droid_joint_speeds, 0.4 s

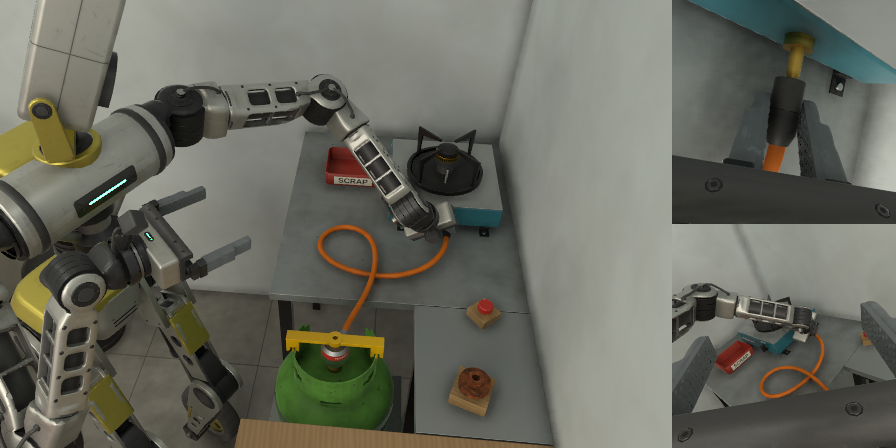R joints 39 15 -21 141 -114 70 12, 327 30 430, 27 96 -7, 96 -28 -10, 110. L joints 75 64 -109 75 -137 65 165, 464 589 43, 16 66 -73, 74 41 53, 22. Torso joints 426. Base. Camera 819 -405 1017, -41 61 -68, 83 56 1

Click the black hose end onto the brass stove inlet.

[0.01, -0.01, -0.01, 0.00, -0.01, 0.00, 0.01, 0.00, -0.03, 0.11, 0.01, -0.03, 0.00, -0.11, -0.08, 1.00, 0.000, 0.000, -0.001, -0.002]
